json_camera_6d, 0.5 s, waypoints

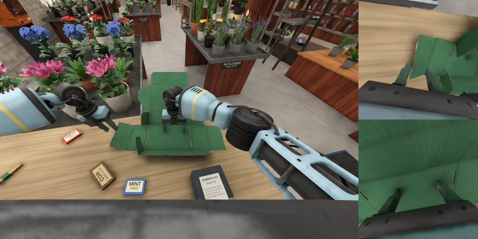R -25 57 648, 0 77 64, 100 0 0, 90. L -325 43 568, 24 62 75, 97 -16 -18, 40. Base. Head 0 50. Camera 548, 0 -64 -76
{"right": {"position": [-0.025, 0.057, 0.648], "rotation": [-0.003, -0.639, 0.769, 1.000, -0.002, 0.002], "gripper": 0.090}, "left": {"position": [-0.325, 0.043, 0.568], "rotation": [-0.006, -0.769, 0.640, 0.971, -0.158, -0.181], "gripper": 0.040}, "base": [0.000, 0.000, 0.000], "head": [0.001, 0.871]}

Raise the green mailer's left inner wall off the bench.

{"right": {"position": [-0.024, 0.063, 0.652], "rotation": [0.008, -0.637, 0.771, 1.000, 0.009, -0.003], "gripper": 0.090}, "left": {"position": [-0.335, 0.048, 0.571], "rotation": [-0.007, -0.771, 0.636, 0.938, -0.225, -0.262], "gripper": 0.040}, "base": [0.000, 0.000, 0.000], "head": [0.001, 0.871]}
